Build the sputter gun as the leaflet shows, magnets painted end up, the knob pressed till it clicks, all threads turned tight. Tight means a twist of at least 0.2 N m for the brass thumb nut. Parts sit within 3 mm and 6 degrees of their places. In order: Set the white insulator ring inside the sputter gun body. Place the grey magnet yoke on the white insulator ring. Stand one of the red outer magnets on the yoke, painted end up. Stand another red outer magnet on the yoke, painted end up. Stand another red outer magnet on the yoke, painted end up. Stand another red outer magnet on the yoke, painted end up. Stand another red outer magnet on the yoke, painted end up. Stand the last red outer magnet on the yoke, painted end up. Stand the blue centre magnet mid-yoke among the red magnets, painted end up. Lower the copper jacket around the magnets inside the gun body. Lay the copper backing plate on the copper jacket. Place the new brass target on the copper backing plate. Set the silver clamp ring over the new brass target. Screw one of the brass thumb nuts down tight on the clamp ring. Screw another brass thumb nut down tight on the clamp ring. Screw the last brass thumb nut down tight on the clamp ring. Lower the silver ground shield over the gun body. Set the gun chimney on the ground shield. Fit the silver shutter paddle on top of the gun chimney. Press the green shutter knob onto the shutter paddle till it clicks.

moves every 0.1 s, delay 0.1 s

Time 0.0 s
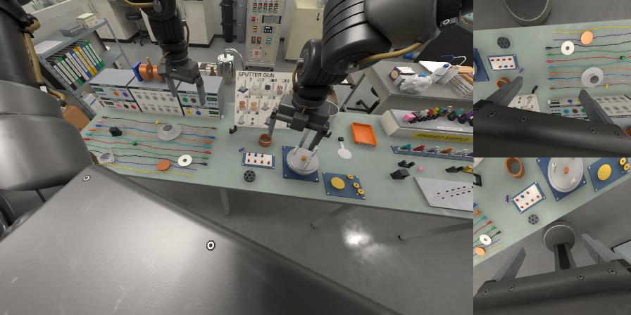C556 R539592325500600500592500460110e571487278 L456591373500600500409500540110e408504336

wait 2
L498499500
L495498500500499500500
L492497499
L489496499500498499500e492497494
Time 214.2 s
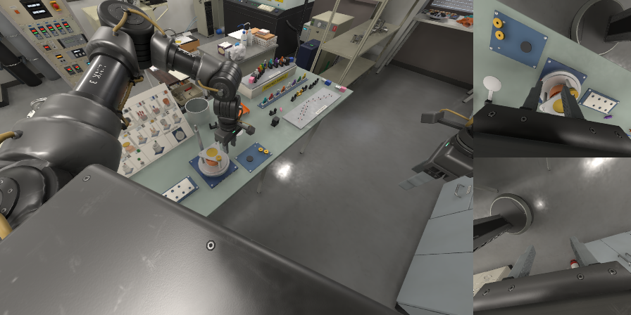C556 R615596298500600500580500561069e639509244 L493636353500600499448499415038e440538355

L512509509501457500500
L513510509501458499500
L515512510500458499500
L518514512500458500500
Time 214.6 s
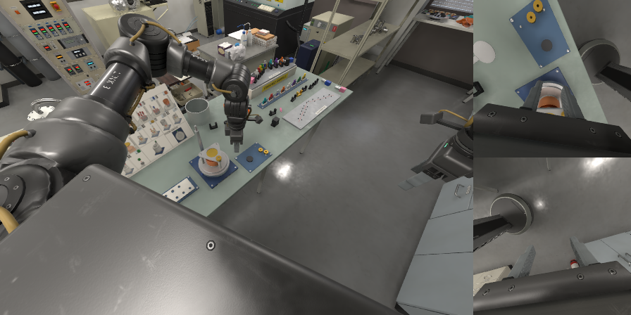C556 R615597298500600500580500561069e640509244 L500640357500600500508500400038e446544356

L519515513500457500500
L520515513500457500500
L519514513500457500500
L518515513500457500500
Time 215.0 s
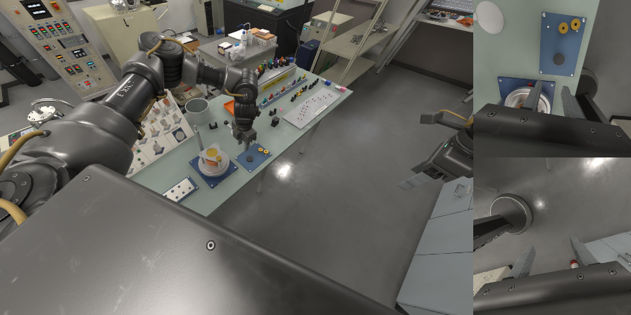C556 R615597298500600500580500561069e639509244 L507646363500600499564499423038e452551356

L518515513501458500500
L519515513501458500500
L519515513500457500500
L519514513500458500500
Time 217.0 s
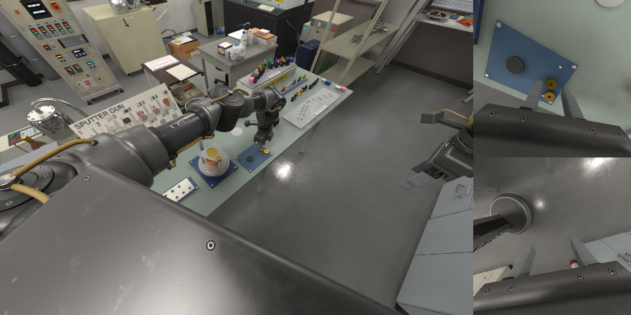C556 R615596298500600500580500561069e639509244 L531667379501600500553500585038e490575341

L500511498
L500514498
L500513499
L500508500
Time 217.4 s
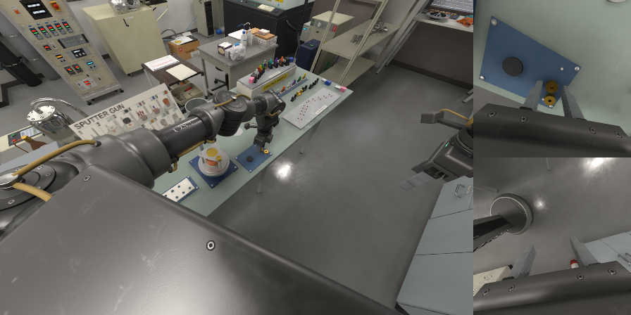C556 R615596298500600500580500561069e639509244 L531672379501600500553500585038e492578339

hold
hold
hold
L500500500500500500478
hold
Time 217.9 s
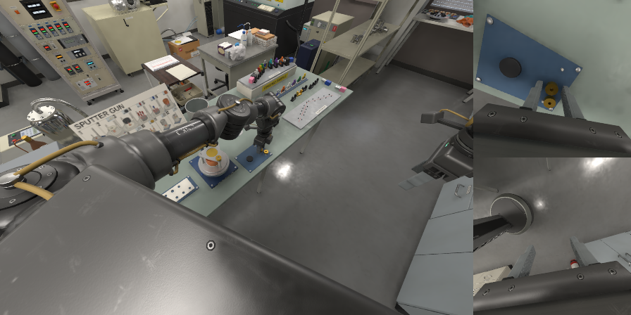C556 R615596298500600500580500561069e639509244 L531673379501600500553500585038e494579337

L500500499
hold
hold
hold
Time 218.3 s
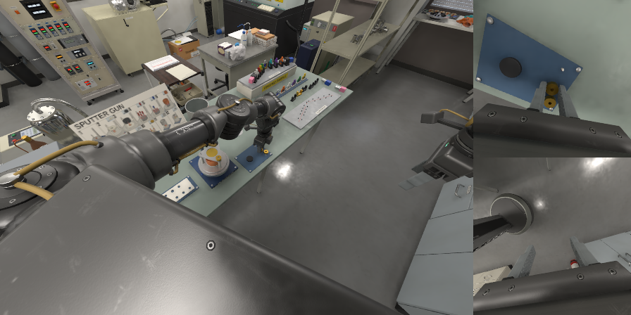C556 R615596298500600500580500561069e639509244 L531673379500600500553500585023e494579337

hold
L500500500500500500490
hold
hold
hold
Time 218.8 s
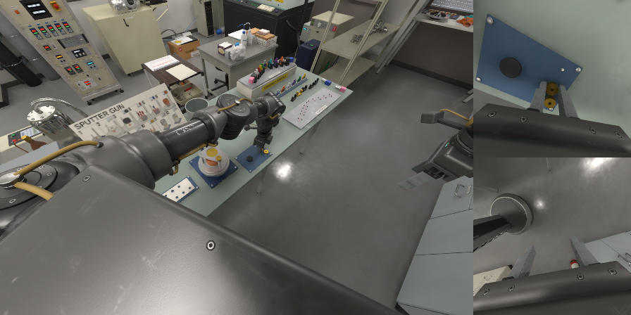C556 R615596298500600500580500561069e639509244 L531673379501600500553500585023e494579337

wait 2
L500491500
L499480499
L496468499
L490463497499499500500
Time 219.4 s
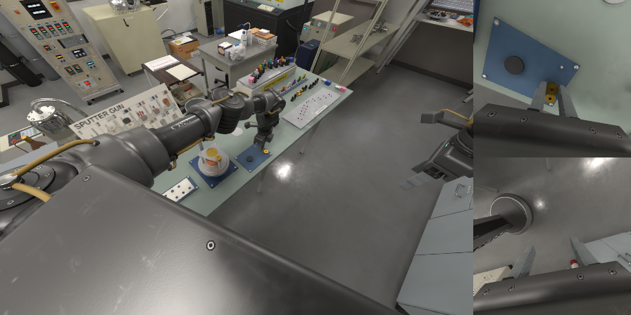C556 R615596298500600500580500561069e639509244 L531668379500600500553499585023e490576340

L479465493499493500500e457471527
L467471488500486500500e447469528
L457476483499483500500e442470524
L452476480499482500500e443467518
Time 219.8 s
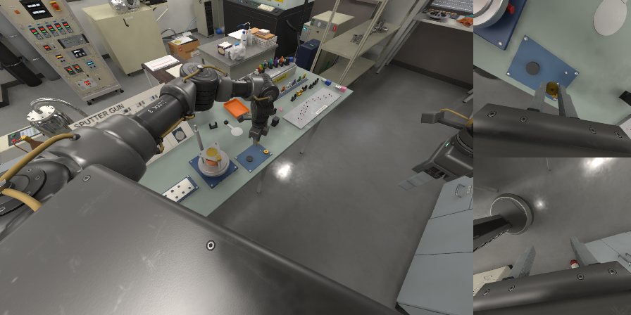C556 R615596298500600500580500561069e639509244 L521654375501600501542499591023e472565351

L449477479499482501500e446469512
L449477479499481501500e448470508
L449479479498479501500e448476504
L449480480498479500500e449479499
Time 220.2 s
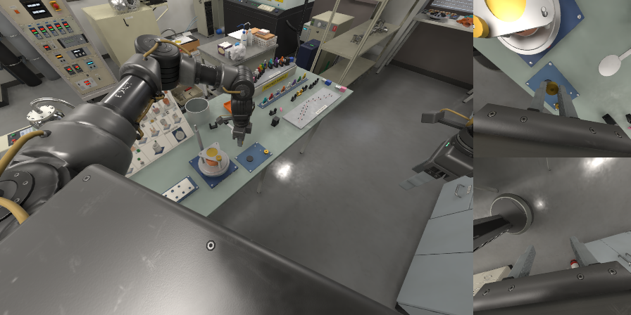C556 R615596298500600500580500561069e639509244 L501644367500600501516499599023e449552356

L448482480499481500500e450479496
L447485479499483501500e448484494
L447487479499484501500e447490491
L448490479499484500500e446495487
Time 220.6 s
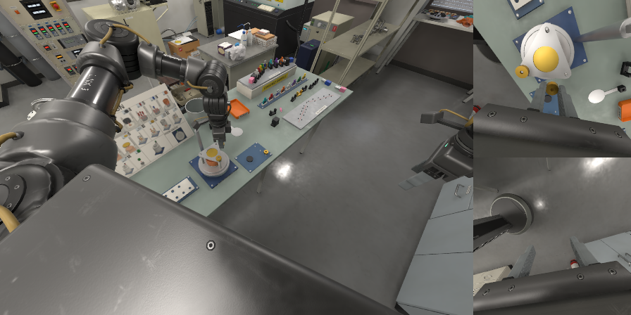C556 R615597298500600500580500561069e639510244 L480638358500600500490500599023e427545355

L454493481499484500500e454497485
L463495485499486501500
L475502490499491501500
L487507495
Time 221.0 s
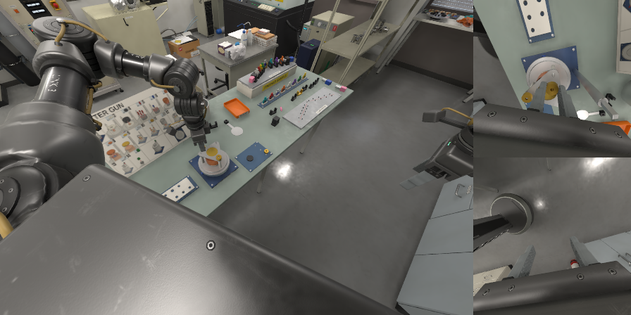C556 R615595298500600500580500561069e640509244 L462633351500600500469500595023e407542349

L494507498
hold
hold
L500500499
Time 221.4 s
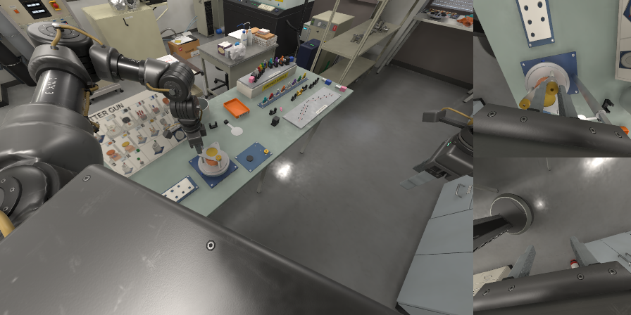C556 R615595298500600500580500561069e639509244 L459636350500600499468501595023e404543347

hold
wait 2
L500501500
L500503500
L500504499
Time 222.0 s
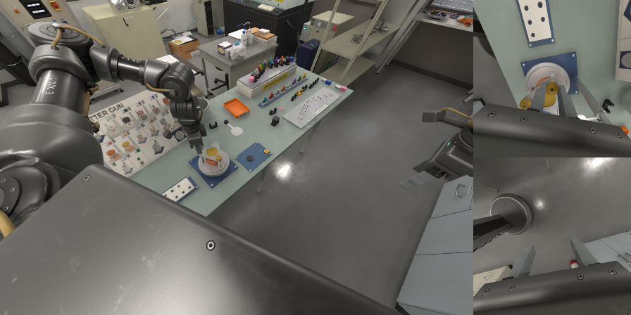C556 R615595298500600500580500561069e639509244 L459636350500600499468501595023e404543348

L499505499
L499505499
L500505500
L500504500
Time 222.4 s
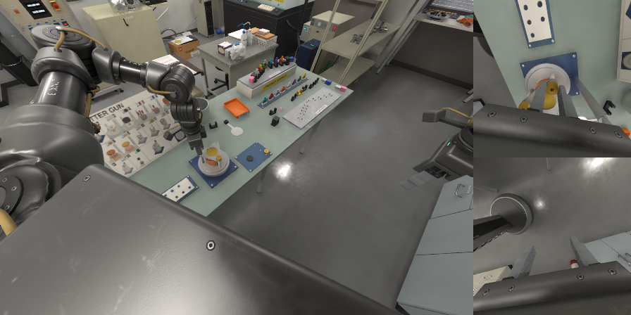C556 R615595298500600500580500561069e639509244 L459638349500600499468501595023e404545348

L500504499
L500504499
L500504499
hold
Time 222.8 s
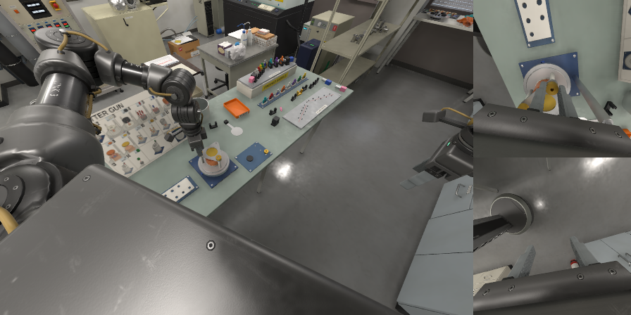C556 R615595298500600500580500561069e639509244 L459640350500600500468500595023e404546348

hold
hold
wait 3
L499501499499512500500
L499501499499525500500
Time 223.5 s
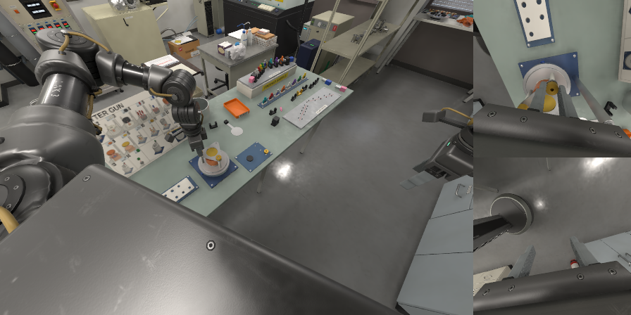C556 R615595298500600500580500561069e639509244 L459640350500600500469500595023e404546348

L499501499500540500500e501499500
L499501500500551500500
L500501500499557500500e501497501
L500501500500557500500
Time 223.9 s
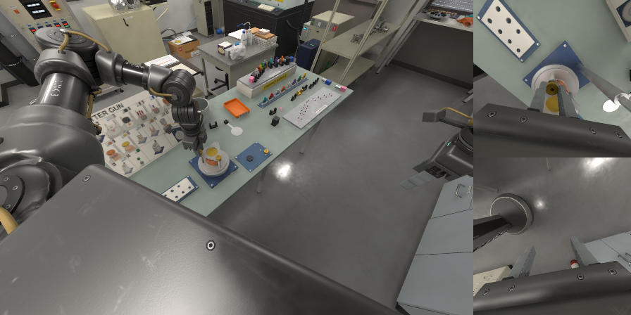C556 R615595298500600500580500561069e639509244 L459640350500600500529500596023e404546348

L500501500500558500500
L500501500500558500500e503495501
L500501500500557500500
L500501500500557500500
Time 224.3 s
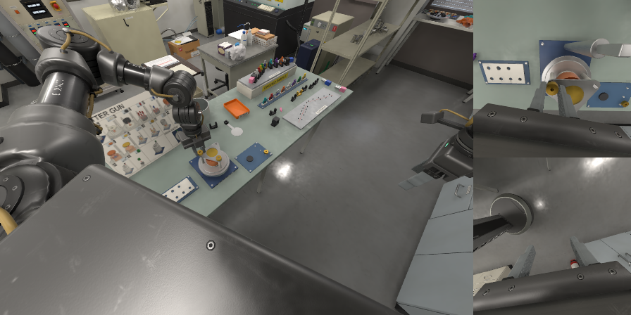C556 R615596298500600500580500561069e639509244 L459641350500600500586500551023e405545348

L501501500500558500500
L501501500500558500500
L501501500500558499500e503496500
L501501499500558500500
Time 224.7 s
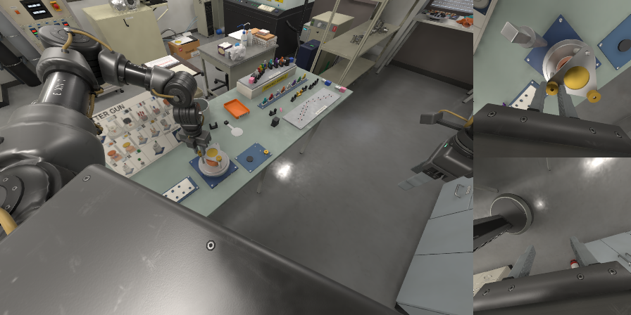C556 R615597298500600500580500561069e640509244 L460642350500600500596500471023e406545349

L501501499500557500500
L501501499499557500500
L501501499499557499500
L501500499499558499500e502496500
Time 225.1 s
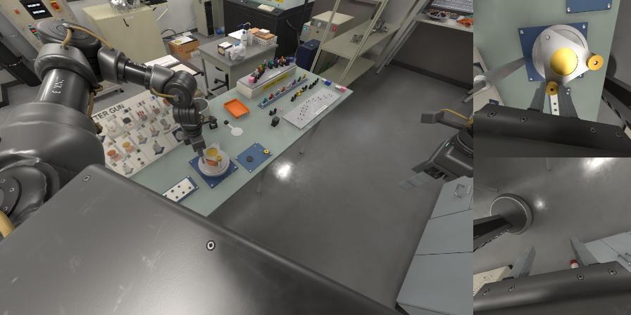C556 R615596298500600500580500561069e640509244 L460641350499600500533500405023e407543349

L501500498499557500500
L501500498499557500500
L501500498499557499500
L501500498499556499500e502496500
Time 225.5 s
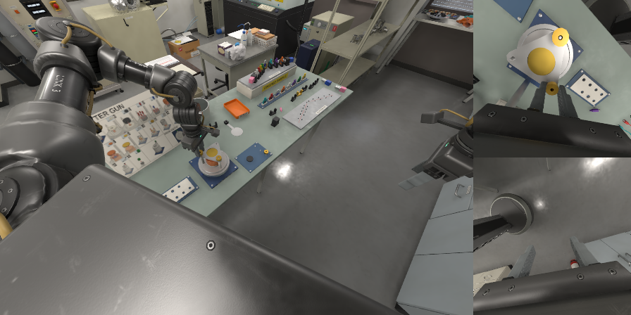C556 R615596298500600500580500561069e640509244 L459641349499600500453500412023e407542349

L501500498499547500500
L501500498500534500500
L501500498499518500500
L501500498499507500500
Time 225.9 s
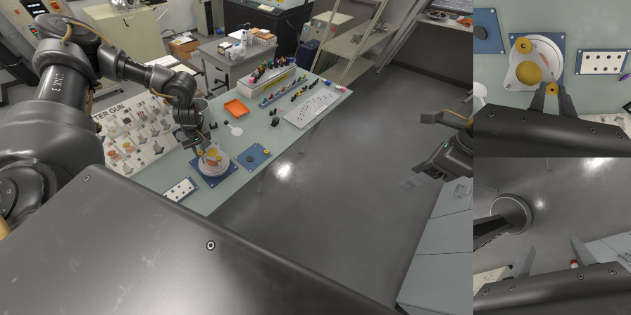C556 R615596298500600500580500561069e640509244 L459641349500600500411500454023e408541349

hold
hold
L500499499500500500500
hold
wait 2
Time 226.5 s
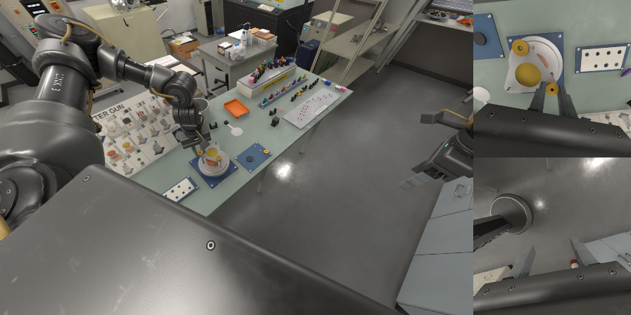C556 R615596298500600500580500561069e639509244 L459641349500600500410500457023e407541349

L500499499500500500500
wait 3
L500500499500497500510
L501500498500492500509
L501500498500484500500
L500500499500475500500
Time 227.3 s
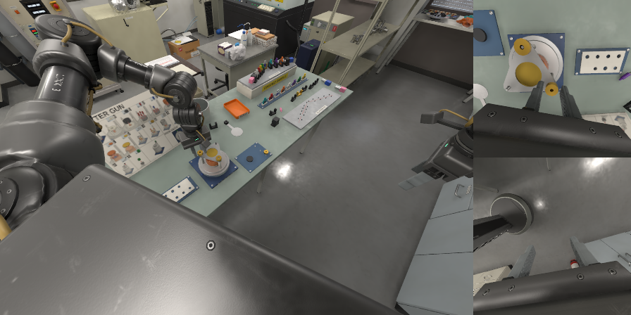C556 R615596298500600500580500561069e640509244 L460641349500600500413500450033e408541349

L500500500500462500500
L500500501500451500500e500501500
L500500501500446500500
L500500500500446500500
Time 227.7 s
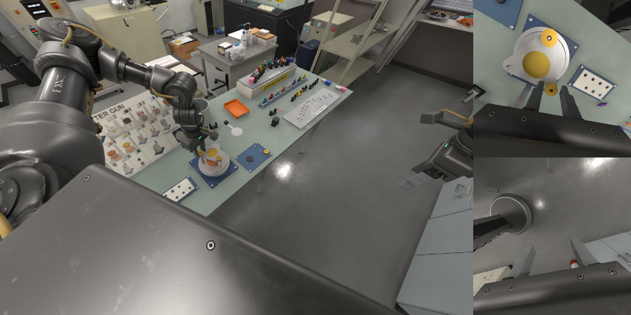C556 R615596298500600500580500561069e639509244 L460642349500600500447499415032e407542349

L499500499500445500500
L499500500500445500500e498501499
L500500500500446500500
L501500500500446500500
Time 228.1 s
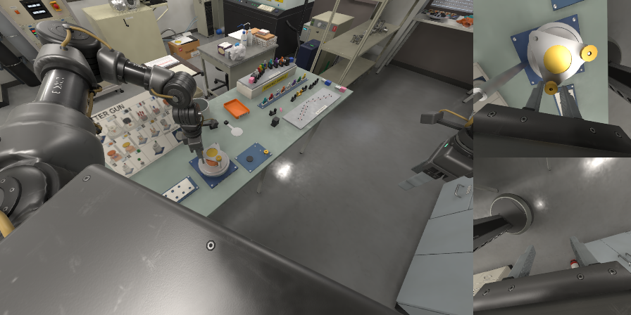C556 R615596298500600500580500561069e640509244 L459641349500600499533499406032e406543349

L501500500500445501500
L500500500500445501500e502499501
L500500500500445500500
L500499500500446500500
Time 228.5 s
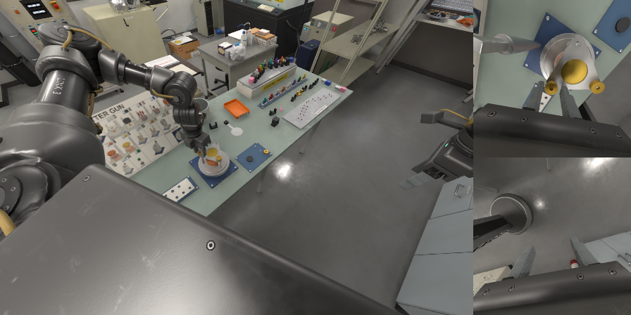C556 R615596298500600500580500561069e639509244 L460642349500600499591500458032e406544349

L499500500500445501500
L500500500500445501500
L500500500500445500500e501499500
L500500500500445500500
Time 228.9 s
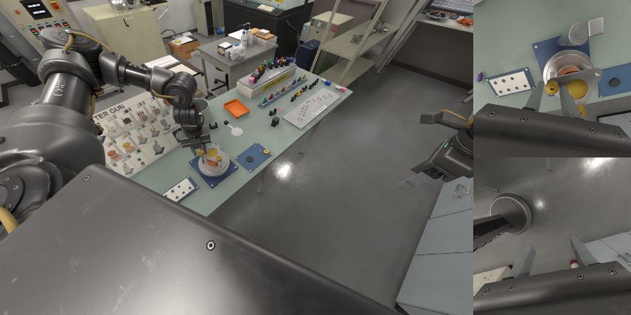C556 R615597298500600500580500561069e640509244 L460642349500600499594500535032e406546349

L500500500500445500500
L500500499500446500500
L499500499500446501500
L500500500500446501500e501499501
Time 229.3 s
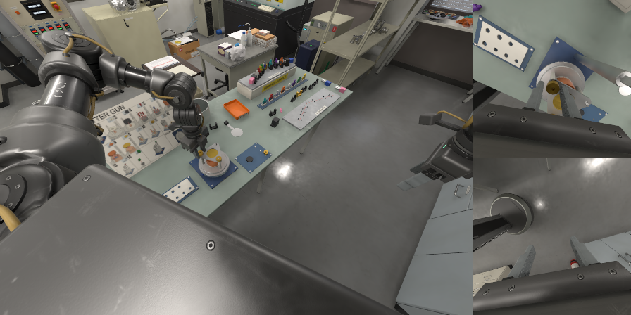C556 R615597298500600500580500561069e640510245 L460642349500600499549500587032e405547348

L501500500500445500500
L500499500500445500500
L500500500500445500500
L499500500500447500500e500502499
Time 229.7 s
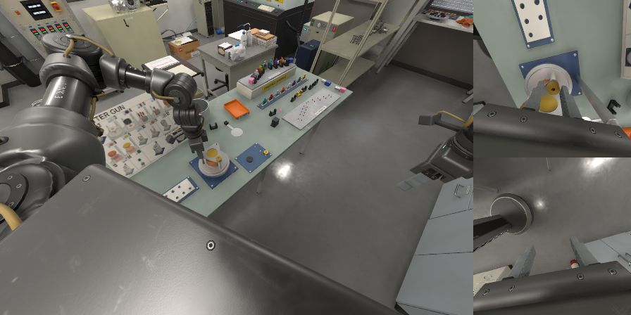C556 R615598298500600500580500561069e640510245 L459642349500600500462500593032e405548348

L500500500500457500500
L500500499500468500480
L500501500500480500500
L500502501500489500500
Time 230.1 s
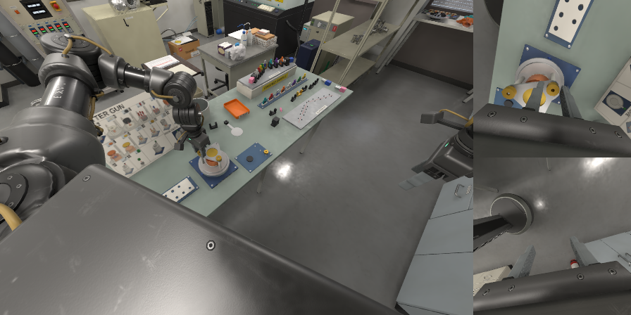C556 R615596298500600500580500561069e639509244 L459642349500600500418500557032e404548348

L501502501
L502502500499501500500
L502502500499511500500
L501502500500524500500
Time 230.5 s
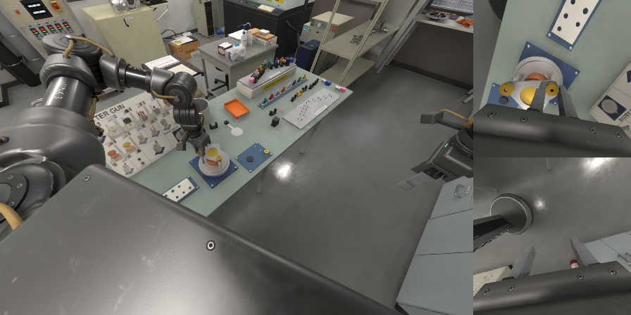C556 R615596298500600500580500561069e640509245 L460642350500600499416500554023e405549349

L501502500500539499500e501496500
L502502499500550499500
L502501499500555499500
L502501499500558499500
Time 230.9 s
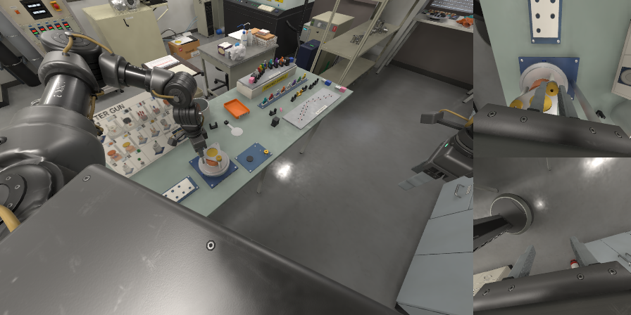C556 R615596298500600500580500561069e640509245 L459642350500600500450500586023e405547349

L502501499500558499500
L502501499499557500500e501498501
L502501499499557500500
L502501499499558499500e502497500
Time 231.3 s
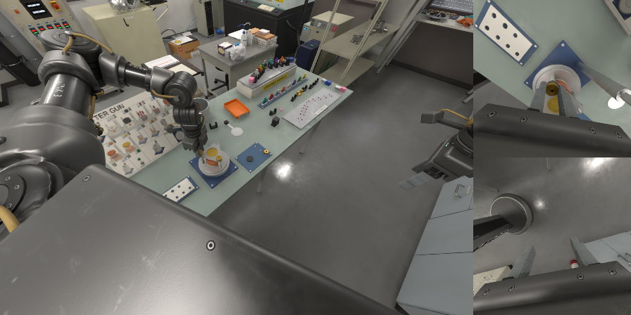C556 R615596298500600500580500561069e640509244 L459641350499600500538500593023e405547349

L502501499499558499500
L502501498500557499500
L502501498500557499500e503496501
L502501498499558500500
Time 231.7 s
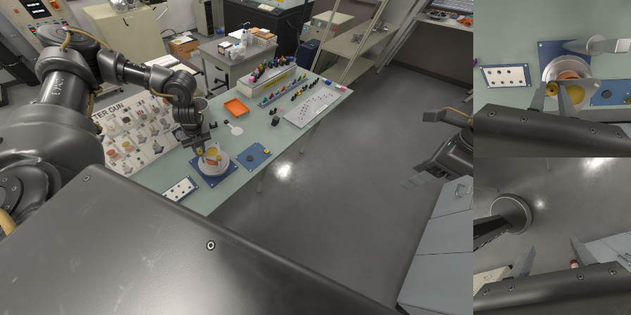C556 R615595298500600500580500561069e639509244 L459641350500600500593500536023e406545348

L501501498499557500500
L501501498499557499500
L501501498499557499500
L501501498499557499500e502497500
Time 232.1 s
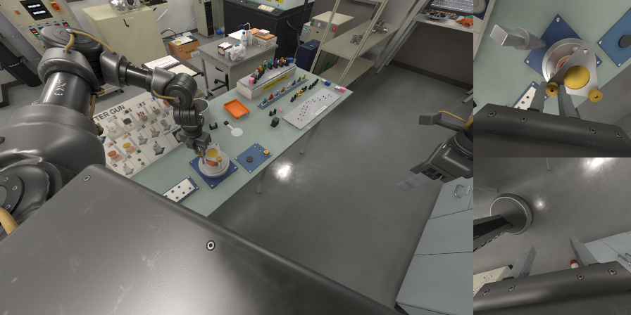C556 R615597298500600500580500561069e640510245 L459643350500600500590500457023e406546349

L501501498499557499500
L501501498499558500500
L501501498499558500500
L501501499499557499500e501496500
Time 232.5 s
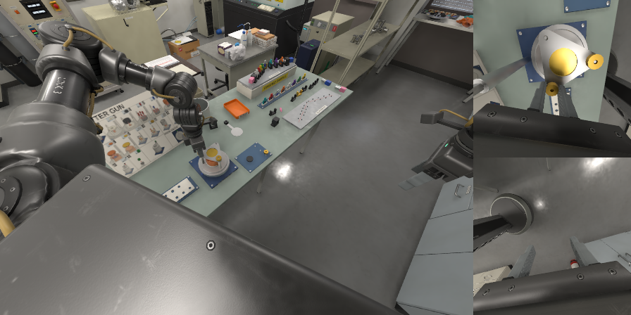C556 R615596298500600500580500561069e640509244 L460642350499600500530500405023e407544349

L500501499499557499500
L500501499500557500500
L500501499500558500500
L500501499499555500500e503496501
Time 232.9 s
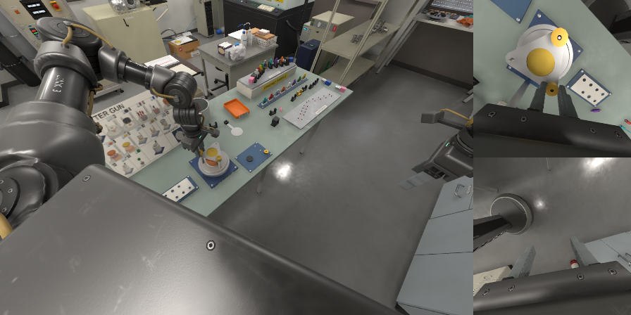C556 R615596298500600500580500561069e639509244 L460642350500600500451500413023e407542349

L501501499499545500500
L501501499499533500500
L501501500499519500500
hold
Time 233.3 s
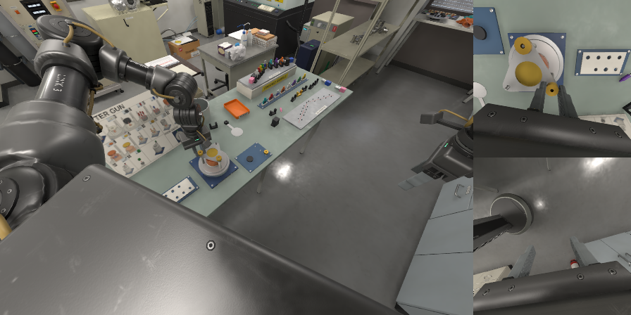C556 R615596298500600500580500561069e640509244 L460642350500600500411500454023e408542349

hold
hold
L500500500500500500500
hold
hold
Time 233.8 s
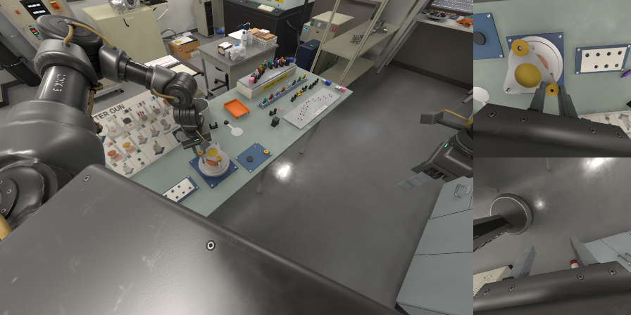C556 R615596298500600500580500561069e640509244 L460642350500600499410499457023e408541349

hold
L501500500500497500510
L501500500500493500509
L501501500500484500500
L501501500500475500500
